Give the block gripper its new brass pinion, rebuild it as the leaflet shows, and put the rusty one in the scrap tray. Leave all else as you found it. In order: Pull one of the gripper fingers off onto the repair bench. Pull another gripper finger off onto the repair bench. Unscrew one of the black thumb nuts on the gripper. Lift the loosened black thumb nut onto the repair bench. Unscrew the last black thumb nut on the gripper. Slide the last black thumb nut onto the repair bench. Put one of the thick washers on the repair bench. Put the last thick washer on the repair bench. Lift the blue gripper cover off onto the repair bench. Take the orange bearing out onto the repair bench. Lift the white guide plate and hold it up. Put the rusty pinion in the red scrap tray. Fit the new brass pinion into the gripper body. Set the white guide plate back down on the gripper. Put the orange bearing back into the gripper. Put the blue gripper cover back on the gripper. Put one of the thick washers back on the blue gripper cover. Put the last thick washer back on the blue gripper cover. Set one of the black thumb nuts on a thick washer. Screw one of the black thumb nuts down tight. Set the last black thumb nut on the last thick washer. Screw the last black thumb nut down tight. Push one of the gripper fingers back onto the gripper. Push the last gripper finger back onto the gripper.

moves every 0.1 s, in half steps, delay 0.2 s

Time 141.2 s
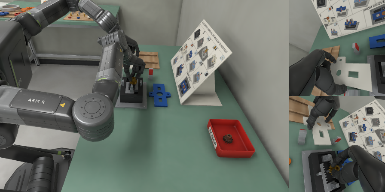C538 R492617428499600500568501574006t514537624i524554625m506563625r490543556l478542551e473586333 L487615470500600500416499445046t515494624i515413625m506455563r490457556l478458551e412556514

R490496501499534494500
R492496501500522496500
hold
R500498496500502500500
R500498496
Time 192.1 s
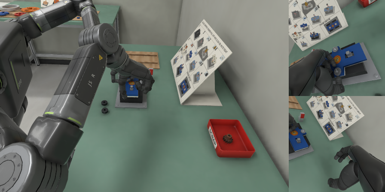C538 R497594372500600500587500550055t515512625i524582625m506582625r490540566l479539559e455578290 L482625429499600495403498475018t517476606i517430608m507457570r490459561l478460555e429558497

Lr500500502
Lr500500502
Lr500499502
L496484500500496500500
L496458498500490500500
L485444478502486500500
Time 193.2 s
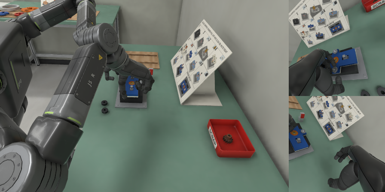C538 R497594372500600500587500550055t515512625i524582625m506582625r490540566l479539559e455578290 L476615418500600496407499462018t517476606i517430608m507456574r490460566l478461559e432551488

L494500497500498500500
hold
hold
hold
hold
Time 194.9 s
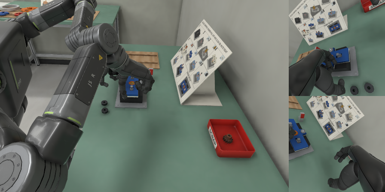C538 R497594372500600500587500550055t515512625i524582625m506582625r490540566l479539559e455578290 L473615412500600497409499458039t518487619i518413622m505453597r490460566l478461559e435548479

L496496502t498506499i503497499m501483500
Li503499500
hold
L496498498500498500500t500493501i501502500m500502499
L488500483500494500500t500488502i501509501m500508500
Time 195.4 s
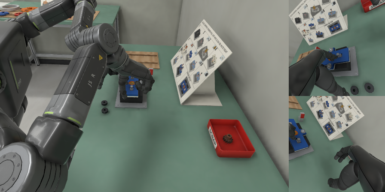C538 R497594372500600500587500550055t515512625i524582625m506582625r490540566l479539559e455578290 L473615412500600497409499458096t515512623i522397625m507395626r490460566l478461559e435548479

L479502462502490500500t500488501i501512501m500512500
L469512443502488500500t500488500i500512500m500513500
L464526432502488500500t500490500i500511500m500512500
L467550442502488500500t500489500i500511500m500512500e531540426
L475568457502488500500t500487500i500511500m500512500e535580441
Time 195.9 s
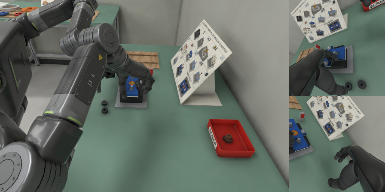C538 R497594372500600500587500550055t515512625i524582625m506582625r490540566l479539559e455578290 L470616405500600498412499453077t515499625i524408626m507406625r490460566l478461559e438548471

L485568478502488500500t500488500i500511500m500512500e530592468
L493554491500490500500t500490500i500506500m500510500e520580481
L496530500500492500500t500498500m500502500e509544491
Li500503500m500501500e504518498
Lt500501500i500502500m500501500
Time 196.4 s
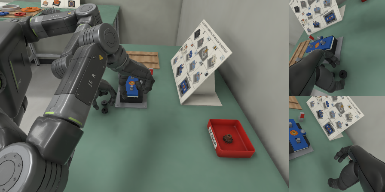C538 R497594372500600500587500550055t515512625i524582625m506582625r490540566l479539559e455578291 L465631395500600500417500444042t515481625i524424626m507424625r490460566l478461559e445565458

Lt500495499i500503499m500504499r500500499l501500499
Lt500498500i500502500m500502500r499500500l501500500
Lt500497500i500503500r499500500
Lt501494499i500504500m500502500r500500498l500500499
L498498502t501500500i500499500m500501500r500500501l500500501
Lt500502500i500498500
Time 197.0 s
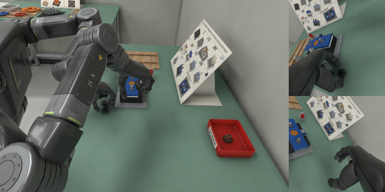C538 R497594372500600500587500550055t515512625i524582625m506582625r490540566l479539559e455578291 L465632395500600500418500443036t515479624i524428626m507427625r490460566l479461559e446567458

L498498502m500499500r500500501l500500501
hold
hold
L498506502e502514500
L498514504e504528500
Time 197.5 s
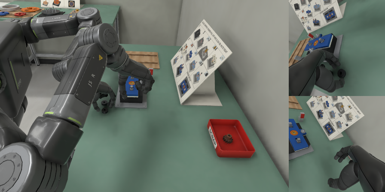C538 R497594372500600500587500550055t515512625i524582625m506582625r490540566l479539559e455578291 L465632396500600500418500443036t515479624i524428625m507428625r490460566l478461560e446567458

L498522504502502500500e504534502
L498522502e504532498
L498514502e502520498
hold
hold
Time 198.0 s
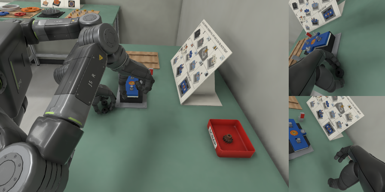C538 R497594372500600500587500550055t515512625i524582625m506582625r490540566l479539559e455578291 L465637396500600501418500443037t515479624i524428625m507428625r490460566l478461560e446573458

Lt500497500i500503500m500502500
Lt500495500i500505500m500505500
Lt500495500i500505500
Lt500495500i500505500m500505500
Lt500496500i500505500m500505500
Lt500496500i500505500
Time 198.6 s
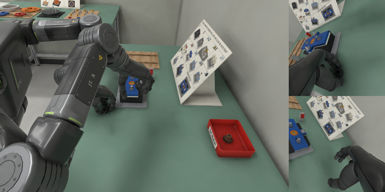C538 R497594372500600500587500550055t515512625i524582625m506582625r490540566l479539559e455578291 L465637396500600501418500443029t515475624i524432626m507432625r490460566l478461560e446574459

Lt500501500i500501500m500505500
Lt500495499i500503499m500501499
Lt501487497i499506498m499504498r500499498l501500498
Lt502478494i498510497m499507497r500500497
Lt502478493i498510497m499509497r500500497l501500497
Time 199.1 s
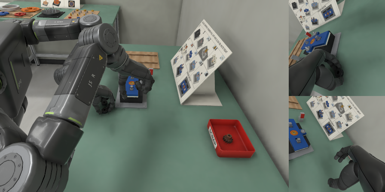C538 R497594372500600500587500550055t515512625i524582625m506582625r490540566l479539559e455578291 L465637396500600501418500443023t515473625i524436626m507436625r490460566l478461560e446574459

Lt502479493i498512496m500510496r500500497
Lr500500497l501500497
Lm500510496r500500497
Lr500500497l500499498
Lr500499497l500500498
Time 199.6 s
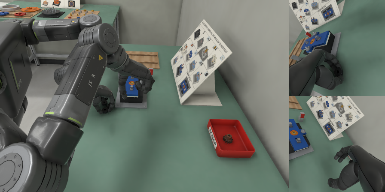C538 R497594372500600500587500550055t515512625i524582625m506582625r490540566l479539559e455578291 L465637396500600501418500443020t515470624i524436625m506436625r490460561l479461555e446574459

L498494500
L498486500r500499498l500499498
L498470502
L498450504
L502432514500496500500t501479493r500499499l500499499
L507420527500494500500e489450526
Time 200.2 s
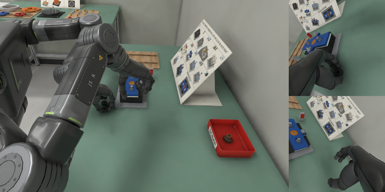C538 R497594372500600500587500550055t515512625i524582625m506582625r490540566l479539559e455578291 L465635396500600501418500443020t515471624i524436625m506436625r490459558l479460552e446572459

L516420548500492500500e479422541
L527430569500490500500r499499499e466400554
L536444584500490500500e457406564
L549454591500490500500e460436565
L565466585500490500500
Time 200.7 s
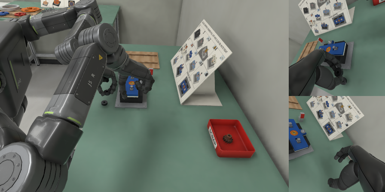C538 R497594372500600500587500550055t515512625i524582625m506582625r490540566l479539559e455578291 L468617405500600501421500439020t515470624i524436625m506436625r490458556l478459551e442556467

L583474571500490498500
L595488555500490498500
L601500538500490500500e511516489
L592516527500490500500e520530479
L566530516500490498500e521538477
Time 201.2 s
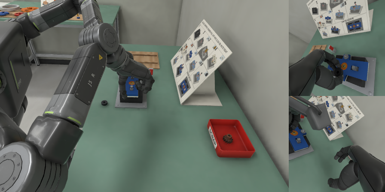C538 R497594372500600500587500550055t515512625i524582625m506582625r490540566l479539559e455578290 L487609424500600500426500432020t515470624i524436625m506436625r490458556l478459551e436550479

L535530510500492498500e516534486
L513514505
hold
hold
hold
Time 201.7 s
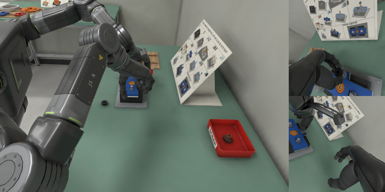C538 R497594372500600500587500550055t515512625i524582625m506582625r490540566l479539559e455578290 L502615429499600500432500427020t515470624i524436625m506436625r490458556l478459551e440556475

hold
hold
L496500500t503470488i498517495m500514494
L496502500t504467486i497518494m500516493
L498512500t504466485i497519493
L498518500m499517493
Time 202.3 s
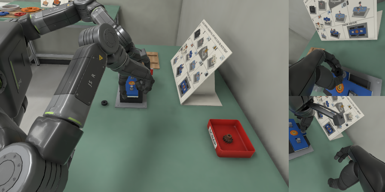C538 R497594372500600500587500550055t515512625i524582625m506582625r490540566l479539559e455578290 L502615428500600500431500427019t515470624i524436625m506436625r490458556l478459551e440557475

L498514500
L498502500500508498500
L498502500500546500500
L498502500500588500500e471502574
L498502502500610500500
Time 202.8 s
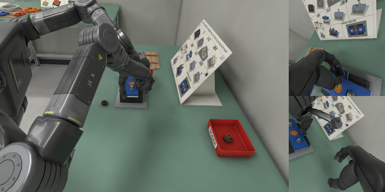C538 R497594372500600500587500550055t515512625i524582625m506582625r490540566l479539559e455578290 L502618428500600500430500428019t514470624i524437625m507436625r490458556l478459551e440558476

L498502502500610500500t505474490i498514495m499513494
L498502500500572500500t501491498i499505499m500504499
L498500500t499500500i500499500m500499500
Lt499501500i499498500m500498500
L498502498498502500500i500498500m500497500
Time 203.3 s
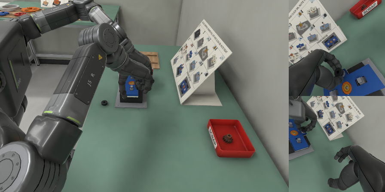C538 R497594372500600500587500550055t515512625i524582625m506582625r490540566l479539559e455578290 L502618428500600501400500498020t515471624i525437625m507437625r490458556l478459551e433561493

L498500500t500501499i500498500m500497500
Lt500505499i500495500m500495500r500501501l500501501
Lt501507500i500493500m500493500r501503503l500501504
Lm500496500r500502506l500501503
Lt501502500l501501506
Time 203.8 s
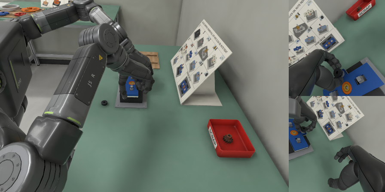C538 R497594372500600500587500550055t515512625i524582625m506582625r490540566l479539559e455578290 L502618428500600500400500501027t514474624i524433626m507432625r490458556l478459551e432562494

L496496498r500500503
L496494482r500500502l501501504e506488485
L500494468r500500502
L513494476502500500500r500500502
L524496499r500500502l500500501
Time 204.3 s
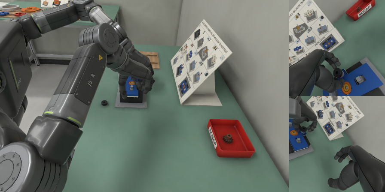C538 R497594372500600500587500550055t515512625i524582625m506582625r490540566l479539559e455578290 L502618427500600500400500501037t515479624i524428626m507428625r490460563l479461558e433561493

L521498540r500500502
L502498570
L470498570t497498500
L449498544t493493500
L454500489t498497500e491490509
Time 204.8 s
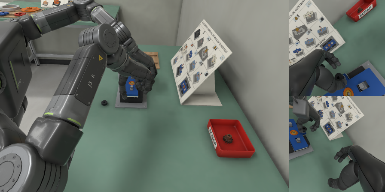C538 R497594371500600501587500550055t515512625i524582625m506582625r490540566l479539559e455578290 L505618429500600501400500501042t520485625i524428626m507428625r490460566l479461560e433561493

L478498450t500499500e517488472
L493498428t501500500i500501500e532492450
L499498426e532494448
L521498457i500507499
L547498504i500501500m500506499
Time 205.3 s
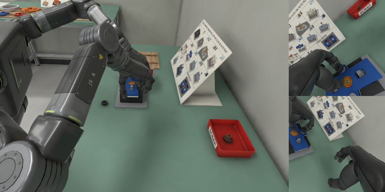C538 R497594372500600500587500550055t515512625i524582625m506582625r490540566l479539559e455578291 L499618428501600501400501499040t515478624i524423626m506424626r490460566l479461560e431560495

L542498551m500501500
L513500577
L472498570
L449500542t493493499e466496549
L454498487t498497500e491486507
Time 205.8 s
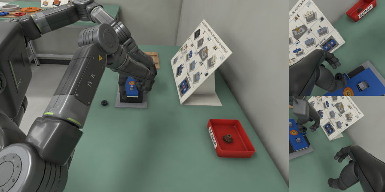C538 R497594372500600501587500550055t515512625i524582625m506582625r490540566l479539559e455578290 L505618429499600500400499501042t521484625i524428626m507428625r490460566l479461560e433561493

L478498450t500499500
L494496430t501500500
L499498426i501506499
L523498457t500501500i500507499
L547500502i500502499m500506498
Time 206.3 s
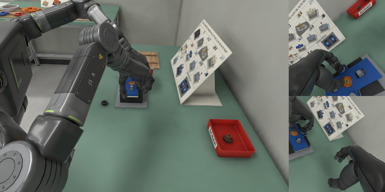C538 R497594372500600500587500550055t515512625i524582625m506582625r490540566l479539559e455578290 L499618430501600501400501500039t515478624i524421626m507427625r490460566l479461560e431560495

L540498552i499500500m500501500e494508515
L513498577i500499500e475504543
L472498568e464498555
L449498542t494493499e466498549
L454498487e491492509
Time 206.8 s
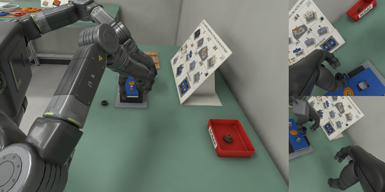C538 R497594372500600501587500550055t515512625i524582625m506582625r490540566l479539559e455578290 L505618427500600500400500501040t520483625i524428625m507428625r490460566l479461560e433561493

L478498450t500499500
L494498430
L499500426
L521500457i500506499
L547498502i500501500m500506498
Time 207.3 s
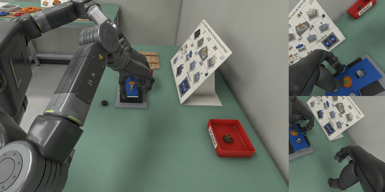C538 R497595372500600500587500550055t515512625i524582625m506582625r490540566l479539559e455578290 L499618428501600501400501500040t515478624i524423626m506424626r490460566l479461560e431560495

L542496551m500501499e494508515
L513498575e475504543
L472500570e463498557
L449500542t493493499e465492547
L454498489t498497499
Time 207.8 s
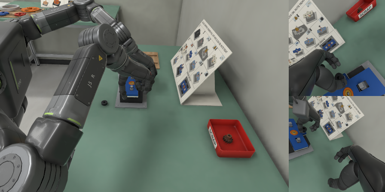C538 R497595372500600500587500550055t515512625i524582625m506582625r490540566l479539559e455578290 L505618429500600500400500501042t521485625i524428625m506428625r490460566l479461560e433562493

L478498450t500499500
L494498430
L499500426
L521498459i500506499
L545498503i500501500m500506500
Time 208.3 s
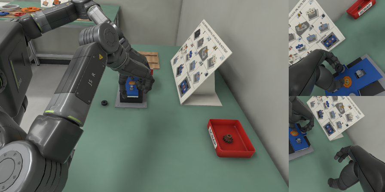C538 R497595372500600500587500550055t515512625i524582625m506582625r490540566l479539559e455578290 L499618428501600501400501500040t515478624i524423626m506424625r490460566l479461560e431560495

L542498551m500501500e492508517
L513500577e475504543
L472498570e464498555
L449496541t494493499e465492547
L454498487t498498499
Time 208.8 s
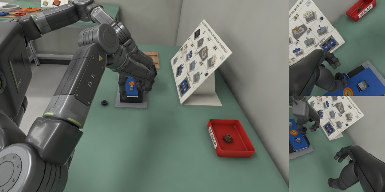C538 R497595372500600500587500550055t515512625i524582625m506582625r490540566l479539559e455578290 L505618429499600500400499501042t520485625i524428625m506428625r490460566l479461560e433562493

L480498450
L494498430t500501500
L497500426
L507500459i500506499
L518498500i500501500m500506499
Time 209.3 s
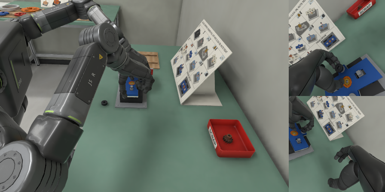C538 R497594372500600500587500550055t515512625i524582625m506582625r490540566l479539559e455578290 L499618428501600501400501500040t514478624i524423626m506424626r490460566l479461560e432560495

L518496532m500502500
L507498541
L499498528m500499500
L497498510
hold
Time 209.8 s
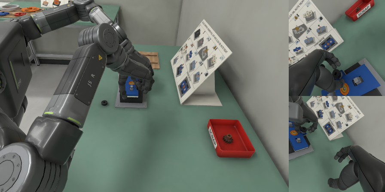C538 R497594372500600500587500550055t515512625i524582625m506582625r490540566l479539559e455578290 L502618426500600501400500500036t515479624i524428625m506428625r490460566l479461560e433562493

hold
hold
L498498484e508490483
L502498468498500500500
L515496474
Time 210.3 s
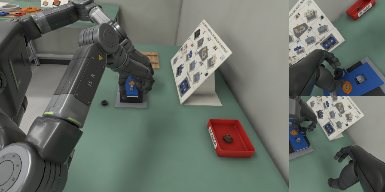C538 R497594372500600500587500550055t515512625i524582625m506582625r490540566l479539559e455578290 L502618428500600501400500501037t515479624i524428626m506427625r490460566l479461560e432562494

L524498499
L519498540
L502498570
L470498570t497498500
L449500544t494493499
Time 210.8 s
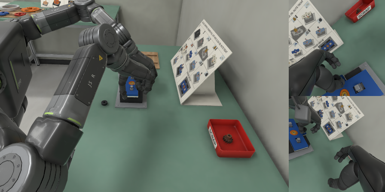C538 R497595372500600501587500550055t515512625i524582625m506582625r490540566l479539559e455578290 L506618426500600500400500501039t518481625i524428626m506427625r490460566l479461560e434562491

L454500489e491490509
L478496450t500499500e518488470
L494496430e530490452
L499498428
L523498461i500506499m501504500
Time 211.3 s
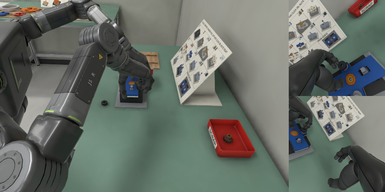C538 R497594373500600500587500550055t515512625i524582625m506582625r490540566l479539559e455578291 L499618432500600500400500500039t515478624i523422626m506427625r490460566l479461560e430561497

L547500502500500500500i500501500m500506499
L540498552m500502500
L511500575e475506543
L472498570m500499500e463498557
L449498542t494493499e467492544
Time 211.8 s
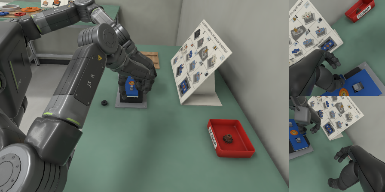C538 R497594372500600501587500550055t515512625i524582625m506582625r490540566l479539559e455578290 L505618426500600500400500500037t518480625i524428626m506428625r490460566l479461560e434562491

L454500489
L480496450t500499500
L496496430
L499498428
L521498459i500505499
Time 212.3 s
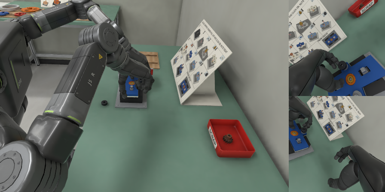C538 R497594373500600500587500550055t515512625i524582625m506582625r490540566l479539559e455578290 L499619432501600500400501499039t515478624i523423626m506427625r490460566l479461560e430561497

L545498503m500506499e513504478
L540498552i499500500m500502500
L513500577i500499500
L472500570m500499500
L449498541t494493499
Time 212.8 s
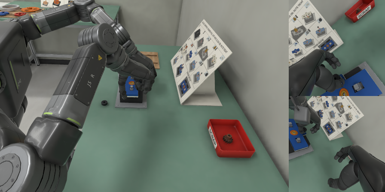C538 R497594371500600501587500550055t515512625i524582625m506582625r490540566l479539559e455578290 L505618424500600500400500500035t515478624i524429625m506428625r490460566l479461560e434562491

L454498487
L480498450e517492474
L496498430t501500500e532490450
L499498426i501506500e532492448
L521498459
